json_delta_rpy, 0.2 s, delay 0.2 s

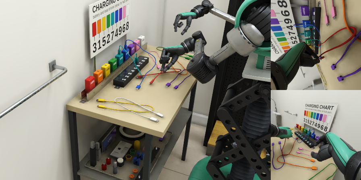R 460 -303 163, 6 62 -78, 79 45 42, 14, tips 15 27 124, 15 67 126, 6 44 74, -10 40 66, -22 39 60. L 435 -6 66, 12 76 -64, -99 16 0, 0, tips 15 -39 125, 16 -53 126, 6 -45 63, -10 -43 57, -22 -41 51. Base. Camera 1 1328 744, 34 -80 -50, -91 -42 4

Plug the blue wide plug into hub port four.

{"left": {"position": {"x": -1.0, "y": -6.5, "z": -12.5}, "thumb": {"thumb_x": 0.5, "thumb_y": -1.4, "thumb_z": 0.1}}}
